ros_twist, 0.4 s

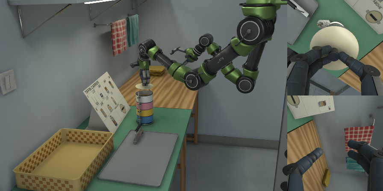R 598 -222 361, 97 0 -23, 23 0 97, 49, tips 0 -34 145, 12 33 146, -12 33 146. L 705 7 255, 0 0 -100, 72 -70 0, 11, tips 0 14 145, 12 -15 146, -12 -13 146. Base. Camera -44 1571 787, 41 -85 -33, -91 -42 -4

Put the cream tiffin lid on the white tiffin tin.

right_twist: {linear: {x: 0.000, y: 0.000, z: 0.000}, angular: {x: 0.00, y: 0.00, z: 0.00}}
right_gripper: {position: 0.050}
right_thumb: {thumb_x: 0.000, thumb_y: 0.000, thumb_z: 0.000}
right_index: {index_x: 0.000, index_y: 0.000, index_z: 0.000}
right_middle: {middle_x: 0.000, middle_y: 0.000, middle_z: 0.000}
left_twist: {linear: {x: 0.004, y: -0.002, z: -0.063}, angular: {x: 0.02, y: 0.02, z: 0.00}}
left_gripper: {position: 0.000}
left_thumb: {thumb_x: 0.000, thumb_y: 0.005, thumb_z: 0.002}
left_index: {index_x: 0.000, index_y: -0.003, index_z: 0.001}
left_middle: {middle_x: 0.000, middle_y: -0.003, middle_z: 0.001}
cmd_vel: {linear: {x: 0.000, y: 0.000}, angular: {z: 0.000}}
